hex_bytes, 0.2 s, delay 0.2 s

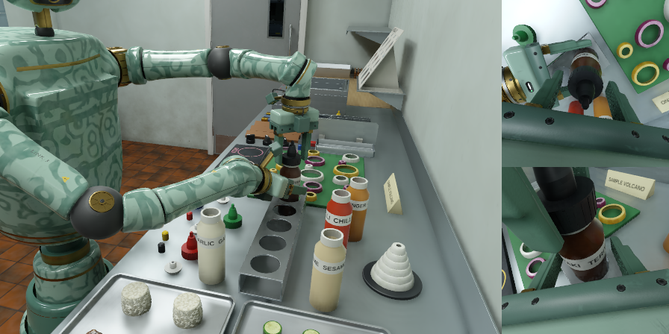R 111 421 867, 64 41 65, 71 1 -70, 72. L 110 341 865, 0 100 0, 91 0 42, 64. Base. Camera 1387, 1 39 92, 100 -2 0

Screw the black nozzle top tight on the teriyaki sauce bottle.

8057FC8038008008009297FC803814800800800A33800800800
